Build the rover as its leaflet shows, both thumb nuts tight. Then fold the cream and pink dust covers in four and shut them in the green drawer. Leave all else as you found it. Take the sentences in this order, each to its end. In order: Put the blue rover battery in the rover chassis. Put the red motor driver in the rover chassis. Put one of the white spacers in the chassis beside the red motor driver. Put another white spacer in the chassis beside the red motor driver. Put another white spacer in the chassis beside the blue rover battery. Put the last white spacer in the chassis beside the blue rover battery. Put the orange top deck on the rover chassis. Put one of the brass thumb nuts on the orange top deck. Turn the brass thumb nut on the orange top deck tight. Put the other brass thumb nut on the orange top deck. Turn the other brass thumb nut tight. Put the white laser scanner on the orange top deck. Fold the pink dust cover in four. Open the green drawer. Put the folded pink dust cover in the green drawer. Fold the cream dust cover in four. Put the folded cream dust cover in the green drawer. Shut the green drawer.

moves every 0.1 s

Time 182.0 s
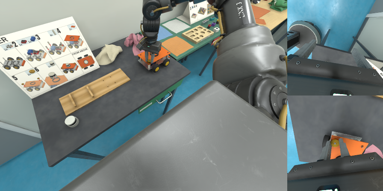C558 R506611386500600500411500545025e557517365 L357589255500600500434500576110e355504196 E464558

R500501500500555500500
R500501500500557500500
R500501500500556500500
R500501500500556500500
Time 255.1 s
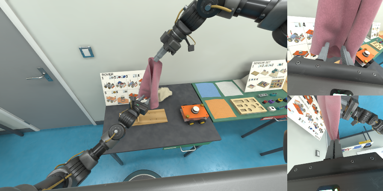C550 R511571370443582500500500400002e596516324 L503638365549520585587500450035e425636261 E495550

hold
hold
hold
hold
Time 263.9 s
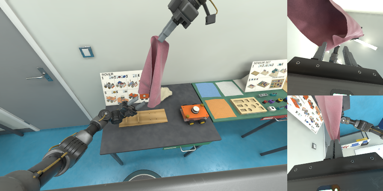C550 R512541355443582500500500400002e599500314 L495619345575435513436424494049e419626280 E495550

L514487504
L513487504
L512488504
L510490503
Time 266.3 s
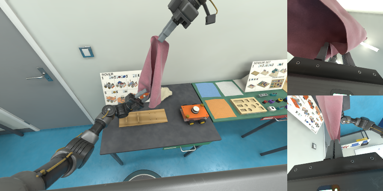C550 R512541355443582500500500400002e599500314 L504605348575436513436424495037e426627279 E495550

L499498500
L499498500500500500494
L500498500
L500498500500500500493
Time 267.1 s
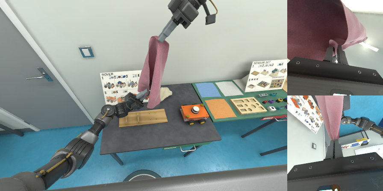C550 R512541355443582500500500400002e599500314 L504604348575436513436424495013e426628279 E495550

L500499500
L500499499500500500493
L500499499500500500493
L500500500500500500495
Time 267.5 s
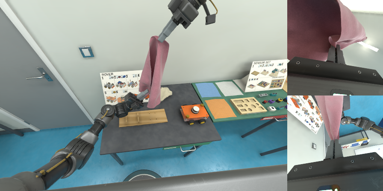C550 R512541355443582500500500400002e599500314 L504604348575436513436424495003e426628278 E495550

hold
hold
hold
hold
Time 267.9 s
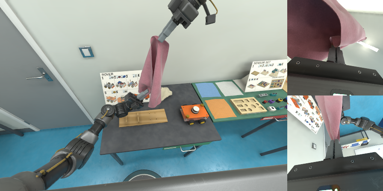C550 R512541355443582500500500400002e599500314 L504604348575436513436424495002e426628279 E495550

hold
hold
hold
hold
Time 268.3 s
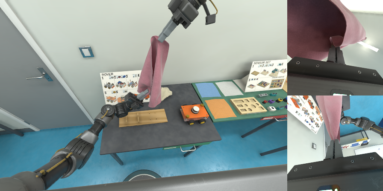C550 R512541355443582500500500400002e599500314 L504604348575436513436424495002e426628279 E495550

hold
R501503498 L497501498500499501500
R503508496500499500500 L494503496500499504500
R505515494 L489506494499499507500
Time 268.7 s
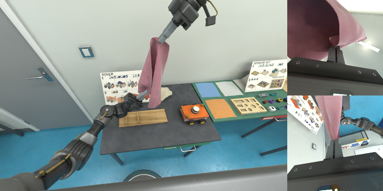C550 R512542354443582500500500400002e600501314 L503604347577437514438422494002e424628277 E495550

R506520492500499500500 L485507492499499509500e477505485
R507524490 L482509490499498512500e472505482
R507525489500499500500 L482509490499498513500e473504481
R507526489500498500500 L481510489498498513500e474503482
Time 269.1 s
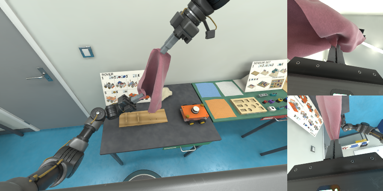C550 R515552350443582500501500400002e606507314 L496608344585450517451413494002e415631270 E495550

R508526489 L481510489498498512500e474501483
R508526489 L481510489498498512500
R508526489500499500500 L481510490499498513500
R508526489 L481510490499498513500
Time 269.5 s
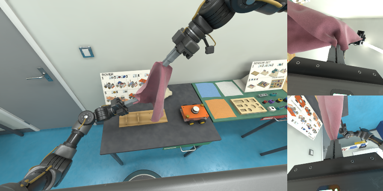C550 R518563346443582498503500400002e612514314 L488612339592467521467406495002e404631263 E495550

R508526489500498500500 L481509490499498513500
R508527489 L482509490498498512500
R507526489 L482509490498498512500
R507526489500499500500e510511496 L485508489498498512500
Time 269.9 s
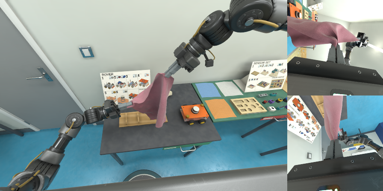C550 R521574342443582498505500400002e617521313 L481616335596484525484401497002e394629258 E495550

R507526488e510512496 L488506489498499512500
R507525488e509515497 L491504489498500511500
R507526488e509515497 L494502489498500510500
R507527488 L496502489497500510500
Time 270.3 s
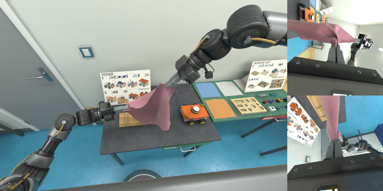C550 R524585337443582497505500400002e621526312 L477618331597500526500400500002e387626255 E495550

R507526488 L496502489497500510500
R507525488 L496501488498500510500
R507526488 L495501488498500510500
R507526488 L495501488497500510500
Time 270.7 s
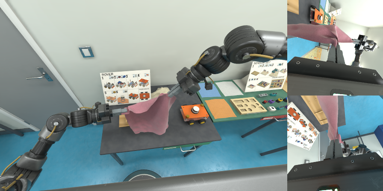C550 R527596332443582497505500400002e624533310 L475619326595515526515401504002e382623254 E495550

R507526488 L495502489497501510500
R507526488 L496502489497501510500
R507526488 L496502489497500510500
R507526488 L496501488497500510500
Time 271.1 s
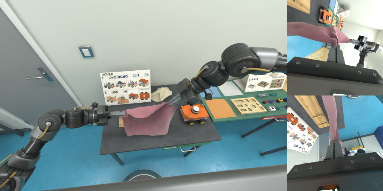C550 R529605328443582497505500400002e627540308 L473619322593528525527404507002e377620256 E495550

R506526488e507512496 L496501488498500510500
R506525488e505513495 L496501489498501510500
R506523489e505513495 L496501490498501509500
R505517492 L497502492498500507500
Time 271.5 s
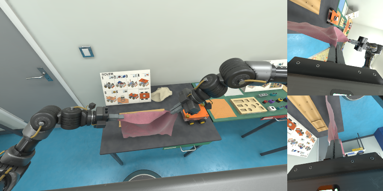C550 R532617322443582497505500400002e630545307 L471620317587543523541410511002e374615260 E495550

R503510495 L498500495498500504500
L499501497499500502500
R500502499
hold
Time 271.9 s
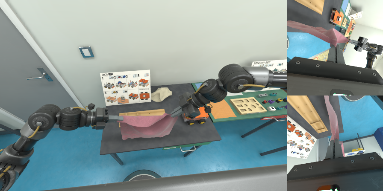C550 R533620321443582497505500400002e630548306 L471620316586546523545411512002e373614261 E495550

hold
hold
hold
hold
